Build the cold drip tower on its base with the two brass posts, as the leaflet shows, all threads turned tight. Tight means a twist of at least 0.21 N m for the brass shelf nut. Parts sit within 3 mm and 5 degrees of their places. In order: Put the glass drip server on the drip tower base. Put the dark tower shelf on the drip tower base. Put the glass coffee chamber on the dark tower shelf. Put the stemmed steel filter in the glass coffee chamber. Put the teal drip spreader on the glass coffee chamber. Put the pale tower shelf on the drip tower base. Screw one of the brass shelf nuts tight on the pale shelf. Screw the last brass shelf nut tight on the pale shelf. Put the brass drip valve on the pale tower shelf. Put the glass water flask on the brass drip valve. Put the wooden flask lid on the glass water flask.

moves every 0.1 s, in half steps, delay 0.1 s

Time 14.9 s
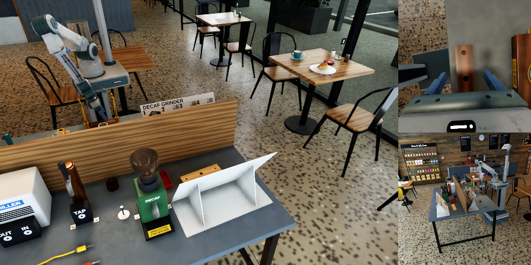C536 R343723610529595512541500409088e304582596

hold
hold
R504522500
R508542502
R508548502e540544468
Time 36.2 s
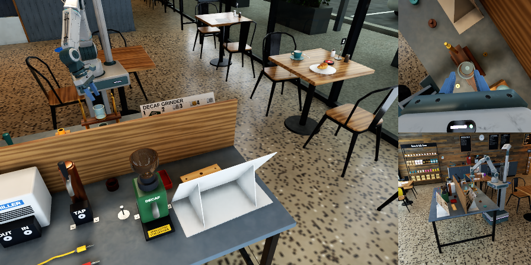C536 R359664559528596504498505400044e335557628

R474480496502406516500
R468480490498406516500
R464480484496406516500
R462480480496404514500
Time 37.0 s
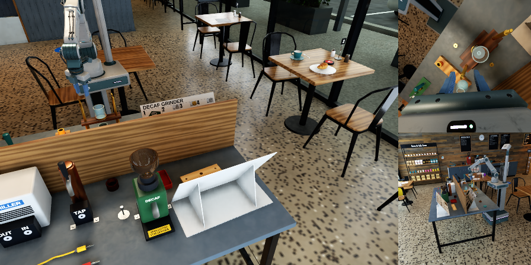C536 R345656553488598513596515475044e336560623

R442484460490404510500
R440484460490404510500
R438484462490404510500
R438484464490404508500
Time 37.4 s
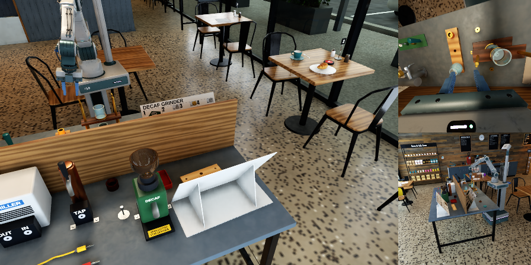C536 R334652545478597495589522540044e330557626

R434484470488404508500
R430484478488404508500
R422482494488406512500
R414480510486408516500
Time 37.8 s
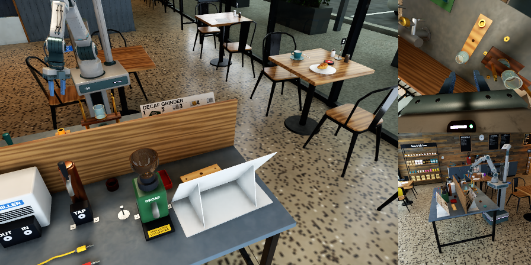C536 R321649539484595474543531585044e320553631

R414480524484418518500
R420482530484430516500
R446490524488454512500
R474496510494478506500
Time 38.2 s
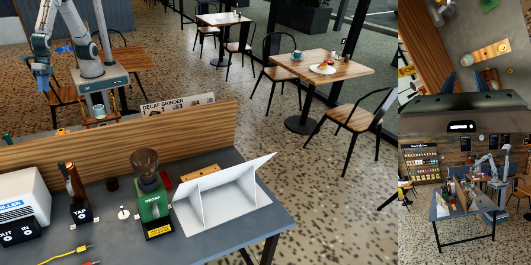C536 R304646542494590458486541590044e310548643

hold
hold
hold
B500500502
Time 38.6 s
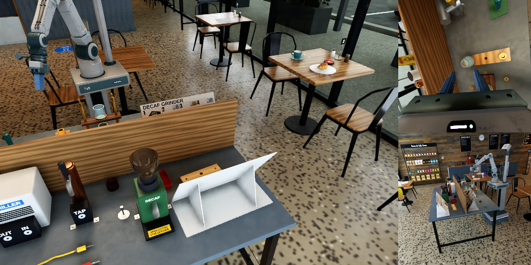C536 R301645543496589455477543587044e308548645

B500500509
B500500518
B500500529
B500500538
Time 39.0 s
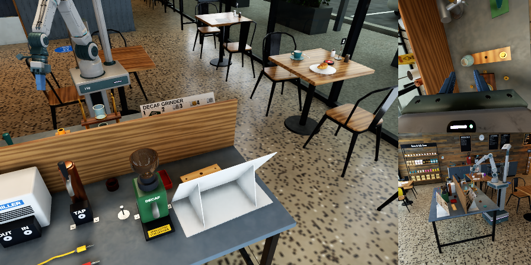C536 R303645543497589455475543587044e309548645

R502500500 B500500546
B500500554
B500500561
B500500567
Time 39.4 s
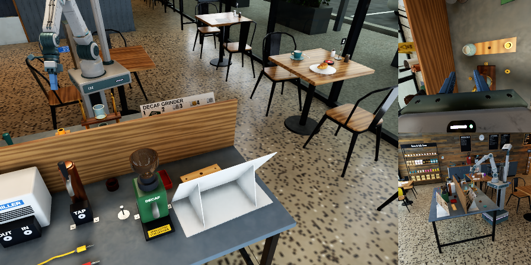C536 R321645544502589455464543583044e314548646

R502500502 B500500573
B500500578
B500500582
B500500585
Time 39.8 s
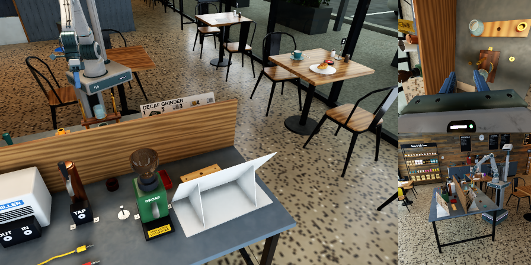C536 R350645550511589456449543574044e322548648

B500500587
B500500589
B500500589
B500500588
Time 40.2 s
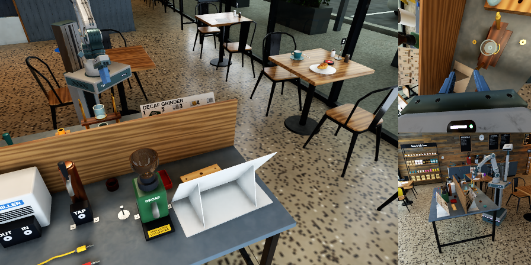C536 R381645565521589460432543560044e331548653

B500500585
B500500581
B500500577
B500500573
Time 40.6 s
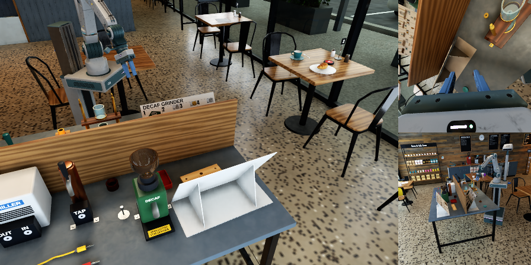C536 R408645586530589466420543542044e338548660

B500500567
B500500559
R500500498 B500500551
B500500543
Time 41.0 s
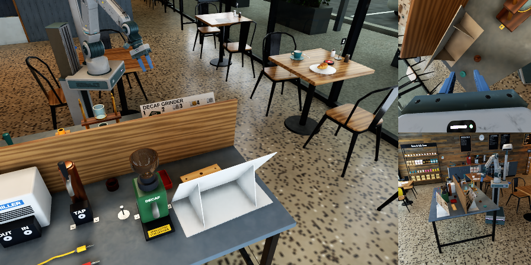C536 R425645608536589473413543525044e342548666

B500500535
B500500526
R498500498 B500500517
B501500508
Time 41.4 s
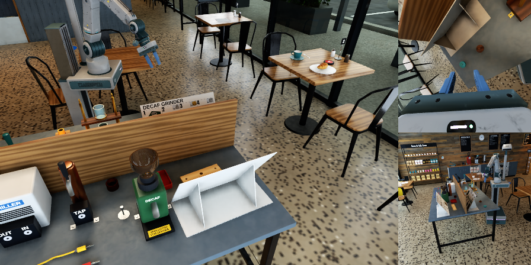C536 R433645620539589477411543516044e344548670

B505500508
B515500517
B527501532
B539501546
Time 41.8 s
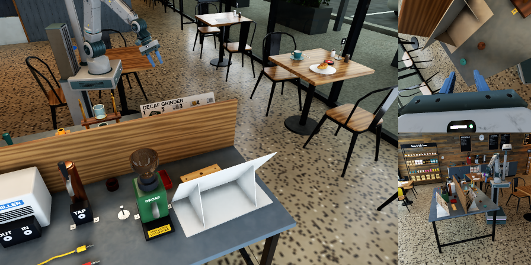C536 R436645624540589478411543513044e347548671

R506502504 B549502558
B557503567
B563504576
B567505580
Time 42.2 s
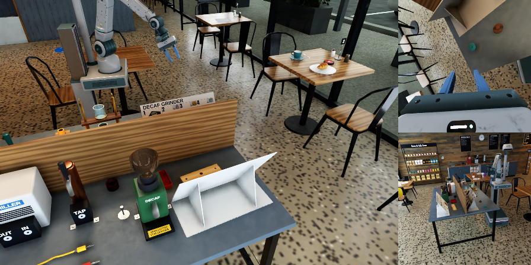C536 R463645648543589485410543500044e367548681

R500498502 B569505581
B567505579
B564505575
B558504569
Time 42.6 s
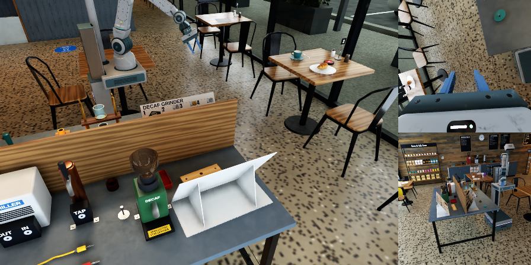C536 R495645690545589494412543479044e394548700

B551503559
R498500498 B542503547
B531502535
B519501520
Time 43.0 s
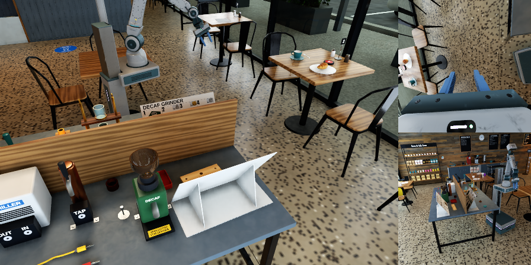C536 R513645727545589502417543464044e411548719

R498498496
R498498492 B503501498
B504501495
B509501493
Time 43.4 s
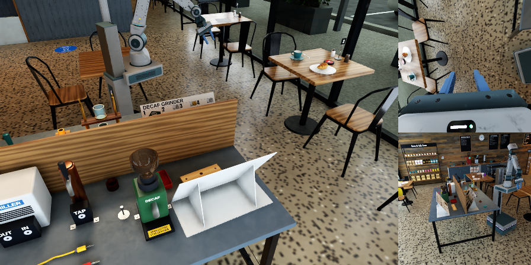C536 R516645734545589504418543461044e415548723

B513501490
B517501486
B520500482
B523500478
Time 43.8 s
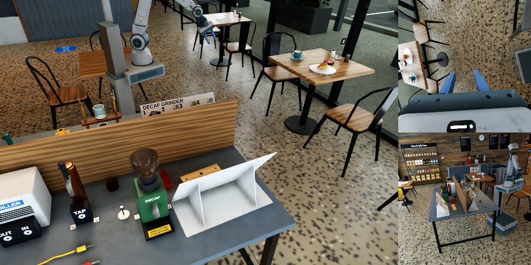C536 R520645735545589503418543463044e419548726

B527500475
B530500473
B534500469
B537499465
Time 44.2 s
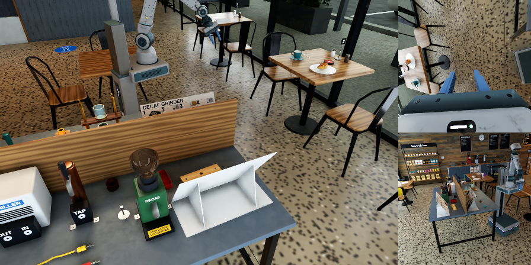C536 R529645733545589501416543467044e427548730

B541499462
B543498459
B547498459
R500500498 B549498456
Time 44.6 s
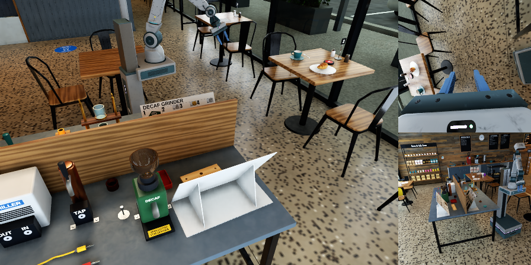C536 R543645730545589497413543475044e441548735

B553497456
B555497452
B558496451
B560496451
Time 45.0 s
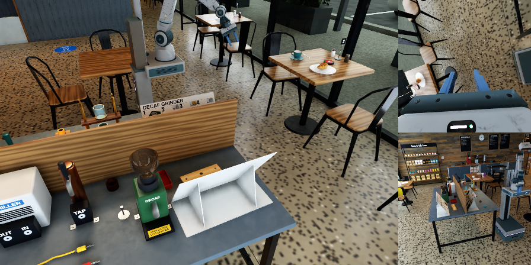C536 R560645722544589491411543486044e460548740

B563496450
B565496450
B567496449
B569496447
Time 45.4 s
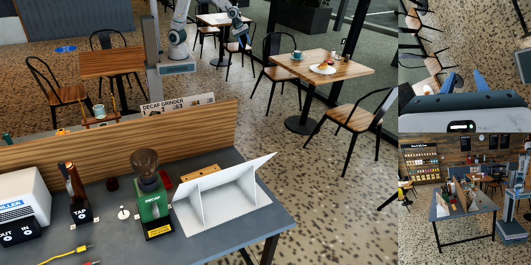C536 R580645710543589485410543499044e483548742

B571496446
R500500498500502500500 B573495444
B574495443
B575495443
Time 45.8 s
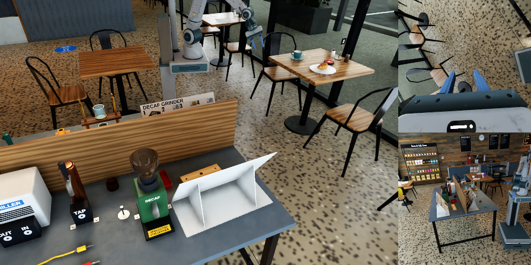C536 R600645695540589478411543514044e510548742

B577495443
B578495441
R502502500 B579495440
B579495439
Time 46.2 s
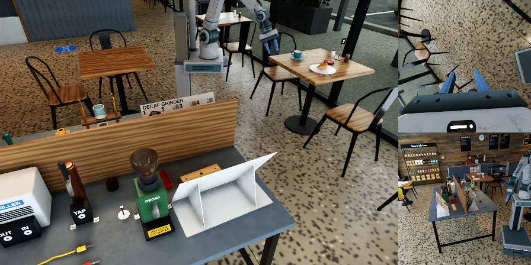C536 R619645674535589471414543529044e538548736

B580495439
R500500498 B581495438
B581495438
B581494437
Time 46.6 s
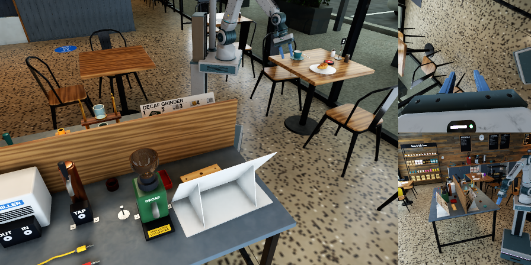C536 R635645650529589466421543544044e567548725

B581494437
B581495438
B581495440
B580495440
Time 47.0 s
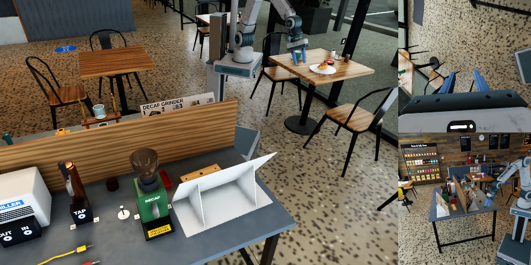C536 R646645622522589461431543558044e593548709

B579495439
B578495441
B578495442
B577496443
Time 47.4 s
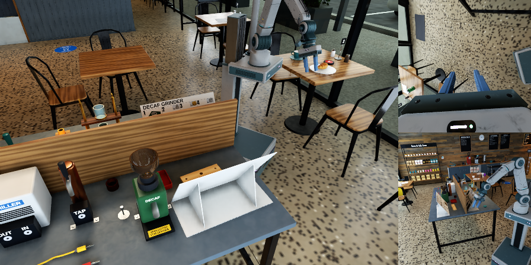C536 R652645594515589457442543569044e615548689

B575496445
B574496445
B572496446
B571496448
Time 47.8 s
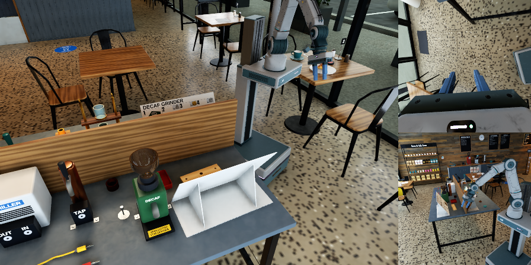C536 R653645566508589455455543578044e633548666

B568497449
B567497451
B564497453
B562497453
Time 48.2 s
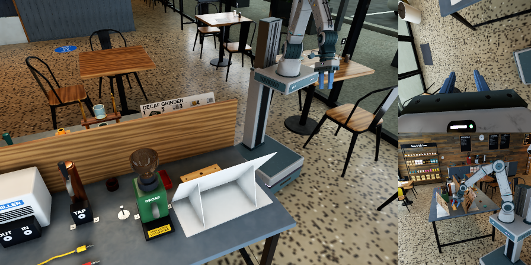C536 R650645541501589455467543584044e645548643

R500500500 B560498455
B558498458
B555498459
B552498460
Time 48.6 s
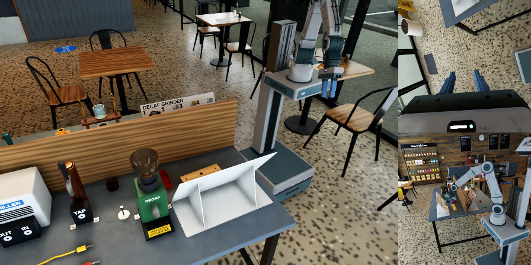C536 R644645520494589455479543588044e653548621

B549498463
B546499466
B543499468
B541499470
